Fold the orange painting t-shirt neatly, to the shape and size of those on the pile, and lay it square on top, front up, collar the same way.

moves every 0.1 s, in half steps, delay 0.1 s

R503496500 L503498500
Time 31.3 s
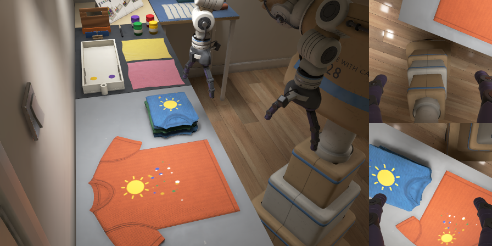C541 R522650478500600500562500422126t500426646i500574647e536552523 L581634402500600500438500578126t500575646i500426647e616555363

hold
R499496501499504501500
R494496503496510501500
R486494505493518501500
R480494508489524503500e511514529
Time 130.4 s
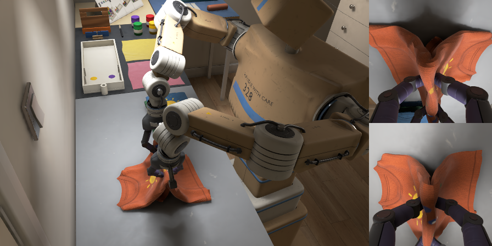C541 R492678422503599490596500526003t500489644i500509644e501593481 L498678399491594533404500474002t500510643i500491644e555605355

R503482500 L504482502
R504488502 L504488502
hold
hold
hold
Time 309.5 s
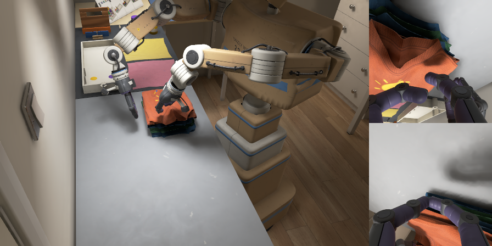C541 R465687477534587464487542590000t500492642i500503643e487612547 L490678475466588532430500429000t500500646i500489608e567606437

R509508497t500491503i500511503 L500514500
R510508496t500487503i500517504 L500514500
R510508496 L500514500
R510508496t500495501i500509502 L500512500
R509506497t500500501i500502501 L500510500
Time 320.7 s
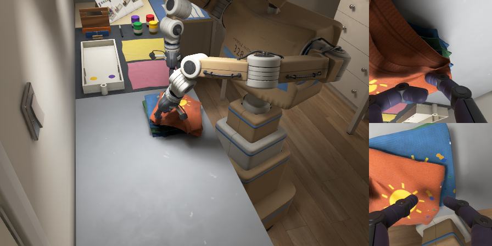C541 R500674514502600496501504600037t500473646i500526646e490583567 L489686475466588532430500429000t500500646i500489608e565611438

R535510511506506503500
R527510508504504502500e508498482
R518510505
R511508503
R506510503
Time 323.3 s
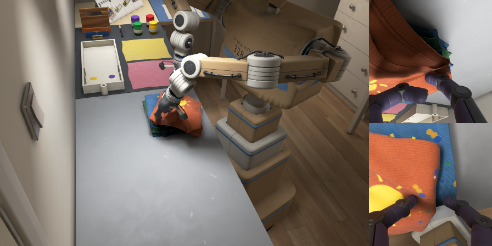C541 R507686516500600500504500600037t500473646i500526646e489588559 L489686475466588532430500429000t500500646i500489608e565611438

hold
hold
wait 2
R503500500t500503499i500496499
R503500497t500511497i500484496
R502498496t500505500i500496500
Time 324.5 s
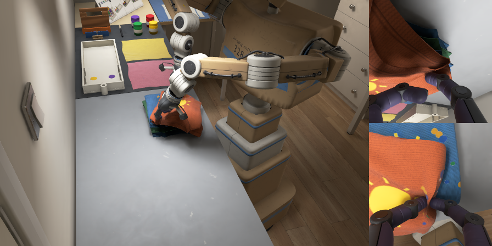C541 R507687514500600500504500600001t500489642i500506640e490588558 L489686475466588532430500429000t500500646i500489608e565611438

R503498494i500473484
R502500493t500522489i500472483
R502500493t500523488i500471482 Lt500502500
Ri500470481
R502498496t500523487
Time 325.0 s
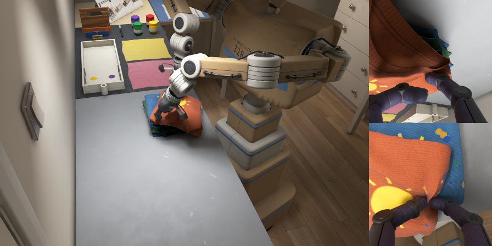C541 R507687513500600500504500600000t500490643i500507642e490589556 L489686475466588532430500429000t500500646i500489608e565611438

R502500496 Lt500502501
Ri500469480
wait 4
Lt500501502
hold
hold
R501496499 L503492500
R501492499499500499500 L503484500501502501500
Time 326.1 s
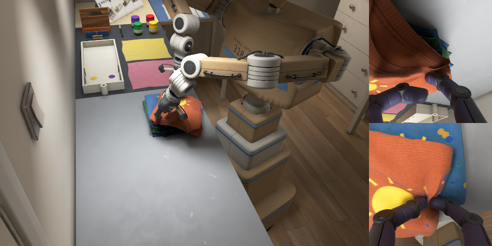C541 R507687512500600500504500600000t500490643i500507642e490589556 L489686475466588532430500429000t500500647i500489608e565611438

R503488497 L503480500
R503486497 L504478499t500501500
R501486499 L504480499t500499499
R500486497 L506482497
R499486499 L504482499t500499499
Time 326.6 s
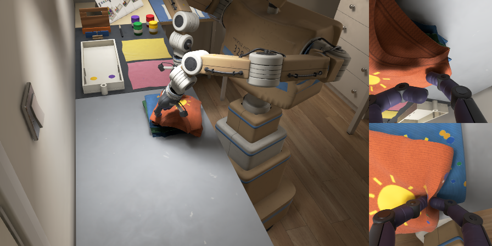C541 R507685512500600500504500600000t500490643i500507642e491588557 L489682475466588533429500429000t500501647i500489608e566609437

R499484499 L506484497
R497482500 L507486496
R497482500 L509486495501502499500
R496480498500498500500 L510486490501506499500
R493478498500496500500 L512486486500508500500
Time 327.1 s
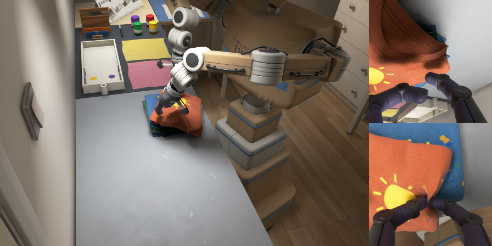C541 R506682511500600499504501600000t500490643i500507642e491586558 L490679474466588533429500429000t500500646i500489608e567607436

R492478500501494501500 L515488483500510500500
R492480500501494501500 L517488484500512500500
R490484498500494500500 L518488481500512500500
R487488498500494500500 L519488479500514500500
R489492500500494500500 L519490479500514500500
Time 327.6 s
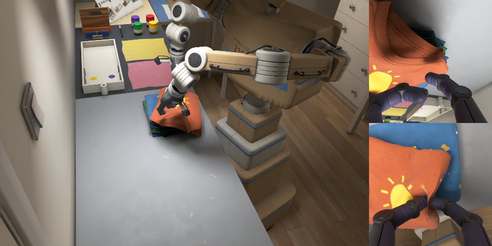C541 R503677510500600500500500600000t500490643i500506642e492583560 L493676470470588537423500436000t500500646i500489608e570604433

R489494500500492500500 L520490481500514500500
R486496500500492500500 L520492481500514500500
R484496501500492500500 L519494482500514500500
R483496502499490501500 L517494484499514499500
R483496502499490501500 L516494485499512499500
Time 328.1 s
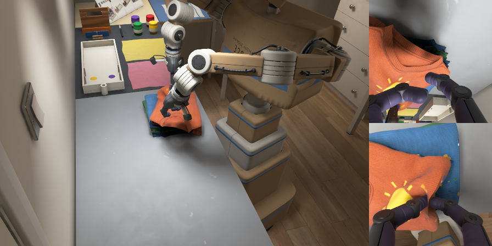C541 R499676510501600500493500600000t500490643i500506642e492583560 L498674464474588540416500446000t500500646i500489608e572603430

R483496502500490500500 L515496486500510500500
R483498502501490501500 L514498489500510500500
R483498502501490501500 L514498489500510500500
R483496502499490501500 L514498489500510500500
R484496504499492501500 L513498490500508500500
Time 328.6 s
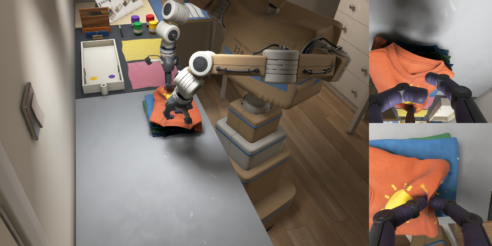C541 R494676511500600500484500599000t500490643i500506642e491583561 L501674461479588542411500455000t500500646i500489608e573602429

R484498504500492500500 L514498492500508500500
R487498504500492500500 L514498492500510500500
R489498505500492500500 L513500490500508500500
R490498507500494500500 L512500492500508500500
R488500508500494500500 L513500493500508500500
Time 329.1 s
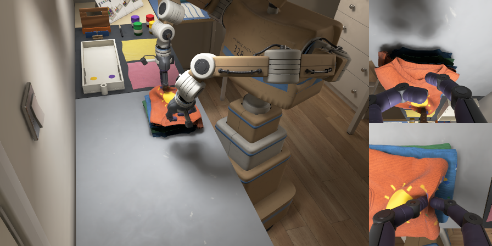C541 R490676511500600500477500597000t500490643i500506642e491583563 L504674458482588544408500462000t500500646i500489608e574601428

R488500508501494501500 L511498495500508500500
R488502508501494501500 L512500492500508500500
R491502508500494500500 L513500493500508500500
R493502510 L511500495500506500500
R496500507499498501500
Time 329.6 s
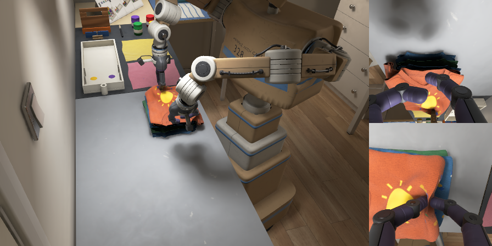C541 R486677513500600500471500596000t500490643i500506642e490584564 L506675456485588545405500469000t500500646i500489608e575601428

R500498503
hold
hold
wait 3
R500498500
hold
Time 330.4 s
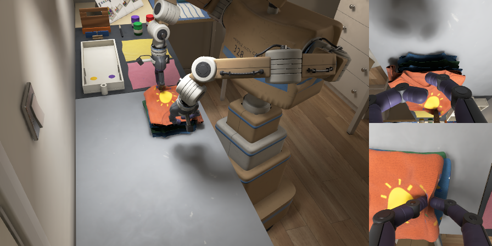C541 R485677514500600500471500596000t500490643i500506642e490584565 L507675456486588545405500470000t500500646i500489608e575601428

hold
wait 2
R503500506501500499500
R503504509
R503508509500502500500
R504508510500504500500
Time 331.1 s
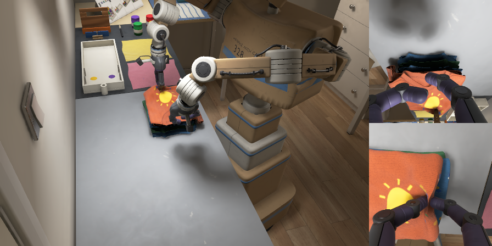C541 R485678514501600500471500596000t500490643i500506642e489584565 L507675456486588545405500470000t500500646i500489608e575601428

R504508510
R504510510500502500500
R504514510501504501500
R504514510
R504514507500502500500
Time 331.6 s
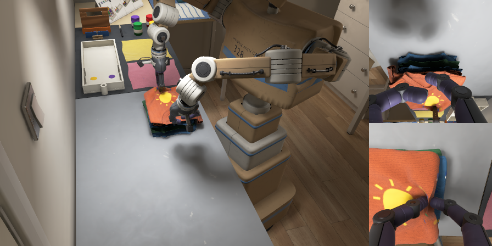C541 R486681517500600500474500596000t500490643i500506642e488586566 L507675456486588545405500470000t500500646i500489608e575601428

R503512506
R504510504
R503508503
R501506501
R501504501
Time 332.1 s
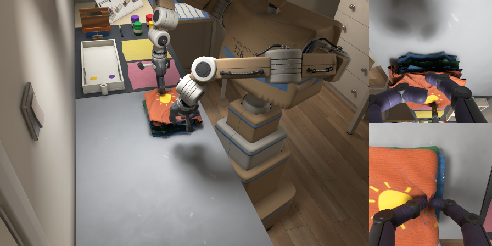C541 R486685518501600500474500597000t500490643i500506642e487588566 L507675456486588545405500470000t500500646i500489608e575601428

hold
R501500501i500469481
Rt500516492i500478488
R503498503t500501499i500498499
R501496504t500489502i500515504
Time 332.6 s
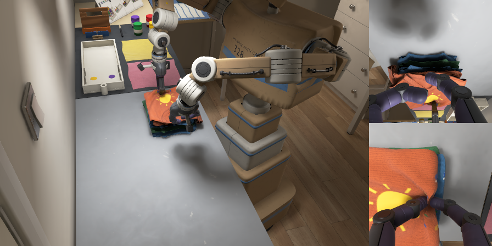C541 R486686518501600500474500597000t500489643i500506642e486589566 L507675456486588545405500470000t500500646i500489608e575601428

R500496506t500489502i500516504
R500496506t500484502i500521504
R501494507t500493501i500510501
R501494507t500493500i500508500
R501494507
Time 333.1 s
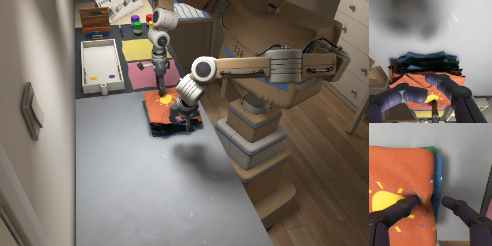C541 R485686519501600500474500597032t500475646i500524647e486588567 L507675456486588545405500470000t500500646i500489608e575601428

R500494508t500497500
R500494508
R501494507e504494502
R503492506
R503490503500502500500
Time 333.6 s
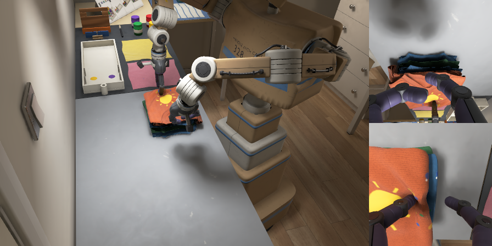C541 R485685521501600500474500597042t500470646i500529646e486587569 L507675456486588545405500470000t500500646i500489608e575601428

R501488501
R503486500
R503484500500502500500
R504482502
R504478502500504500500
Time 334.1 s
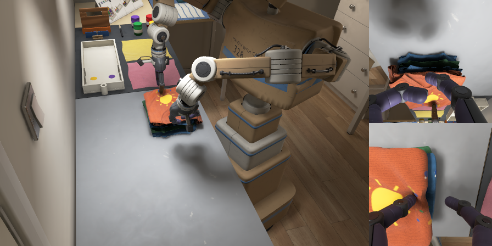C541 R485682521501600500476500597042t500470646i500529646e487586570 L507675456486588545405500470000t500500646i500489608e575601428

R506476500
R506476500500504500500
R506474500501504501500
R504472499501504501500
R504482499
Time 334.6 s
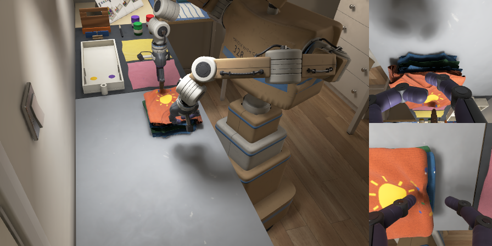C541 R486677521500600500479500598042t500470646i500529646e489583571 L507675456486588545405500470000t500500646i500489608e575601428

hold
hold
hold
Lt500511504i500497511
Lt500532508i500480531
Lt500556504i500454537
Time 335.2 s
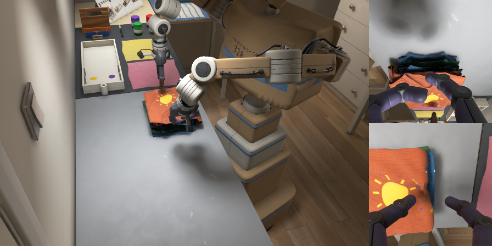C541 R486675521500600501480499598042t500470646i500529646e489582571 L507675456486588545405500470000t500502647i500488611e575601428

Lt500555498i500445525
Li500461508
Lt500520494
Lt500511496i500491499
hold
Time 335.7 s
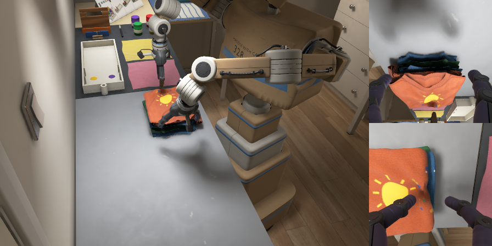C541 R486675521500600501480499598042t500470646i500529646e489582571 L507675456486588545405500470120t500568649i500432648e575601428

R506496500500502500500t500504500i500496500 L504498502t500497499i500505500
R514494498499512499500t500507499i500489498 L511498503501502501500t500488500i500512500
R524490494499522496500t500503500i500496500 L517498506503504503500i500510499
R529490489500526494500t500510497i500486496 L518498508504504502500t500490499i500509499
R530492488500526494500t500499501i500503501 L518500508506502503500t500494499i500510499
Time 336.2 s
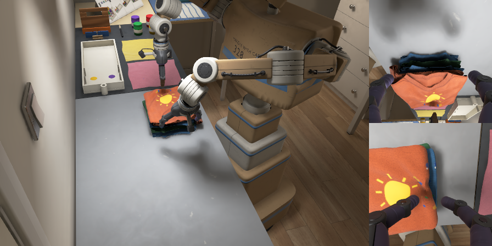C541 R488674520501600500485500599031t500475645i500523646e489582571 L508675456486588546404500471112t500565647i500436648e577601426

R530494488500526494500 L518502508507500502500t500495500i500511500
R530494488500526494500 L518500508507500502500t500494500i500512500
R529492489499528493500i500503501 L518500508507502502500t500493500i500512500
R527494488499526493500 L518502508507502502500t500493500i500512500e512504486
R527494488499526493500 L517502509507502502500t500493500i500512500
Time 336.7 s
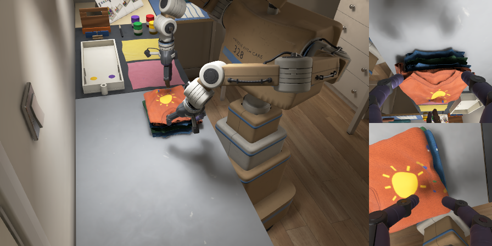C541 R495673517507600499512500599033t500475646i500525646e489583570 L512676458485585551404499472083t500553646i500453647e580603421

R527496488499526493500 L518500508507502502500t500492500i500512500
R526496489497526494500 L517502509507502502500t500492500i500512500
R524496488497528494500 L517502509506500503500t500492500i500511500
R526496487497528494500 L517502509506500503500t500490500i500505500
R526496487497526494500 L515502508506500500500t500488500i500504500
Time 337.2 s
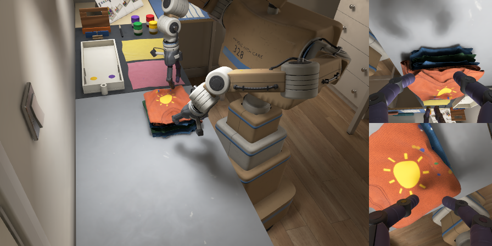C541 R502672513512599495535501594034t500475646i500525647e488585569 L516677460484581556404499473054t500541646i500471647e584604417

R523496486497526494500 L515502508506502500500t500488500
R523498486497528494500e499504496 L515502508507502502500t500497499i500508498
R524498485496528493500 L514502509507500502500t500489496i500521493
R524498485495528494500 L514504509507500502500t500495499i500506499
R523500484495532494500 L514504509t500488498i500511497
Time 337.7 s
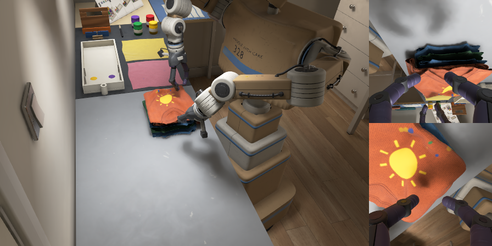C541 R508672509515598490557500582034t500475646i500525647e487586568 L519678462483578560403500474029t500527645i500482645e588607414

R525500482495534494500 L515504508504500502500t500503502i500488504
R525500479493534493500 L513502507506500503500
R526502478493534493500 L514504509507500502500
R525504479492532494500 L513506507507500502500
R525504482493532496500 L514506509i500498500
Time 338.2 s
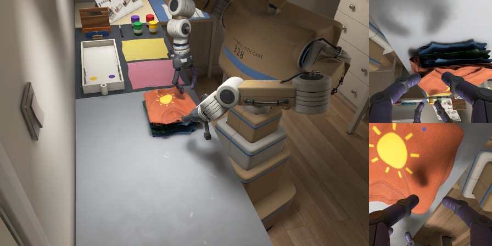C541 R514673503516597480579500562034t500475646i500525647e486589568 L522679464482575564403500474031t500525646i500477647e591610411

R525504482493532496500 L514506509504500502500
R522504482492530497500 L512506510507500502500
R519504485493526498500 L511506509
R516506488494522497500 L513506507504500502500
R513506490496516498500 L513508507504500502500
